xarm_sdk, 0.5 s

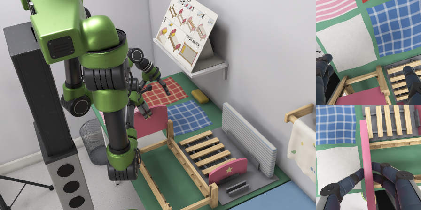R 295 107 260, 35 -4 -94, -2 -100 4, 6, tips 0 -12 145, 12 11 146, -12 11 146. L 394 261 235, 0 0 -100, 90 -43 0, 126, tips 0 75 145, 12 -74 147, -12 -74 147. Base. Camera -116 -1121 1292, 28 74 -61, 91 -41 -8
right.set_servo_cartesian([294.7, 106.8, 259.9, 177.8, -20.6, -0.1])
right.set_gripper_position(40)
right.move_thumb(0.0, -11.8, 144.8)
right.move_index(11.5, 11.2, 146.5)
right.move_middle(-11.5, 11.2, 146.4)
left.set_servo_cartesian([394.3, 260.8, 234.5, -179.8, 0.1, 64.7])
left.set_gripper_position(850)
left.move_thumb(0.0, 75.2, 145.4)
left.move_index(11.5, -74.1, 146.5)
left.move_middle(-11.5, -74.1, 146.5)
base.move(0.0, 0.0, 0.0)

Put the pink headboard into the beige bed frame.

right.set_servo_cartesian([294.6, 107.2, 245.5, 177.9, -20.6, -0.1])
right.set_gripper_position(0)
right.move_thumb(0.0, 7.4, 135.7)
right.move_index(11.5, -7.6, 137.5)
right.move_middle(-11.5, -7.6, 137.5)
left.set_servo_cartesian([394.0, 260.7, 234.7, -179.8, 0.1, 64.7])
